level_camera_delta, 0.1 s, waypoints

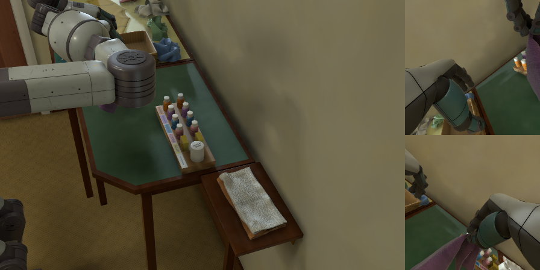R -291 858 1327, 32 94 11, 83 -34 44, 0, tips 21 52 153, 30 72 156, 6 72 153. L -363 910 1524, 32 94 11, -93 34 -18, 80, tips 21 -8 153, 30 -108 155, 6 -108 154. Base. Camera 1134, 2 68 73, 100 -3 0

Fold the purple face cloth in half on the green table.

R502504495500500498500t502518493i499484494m500500500 L502501493500500500501t500500500i500500500m500501500 B500500500
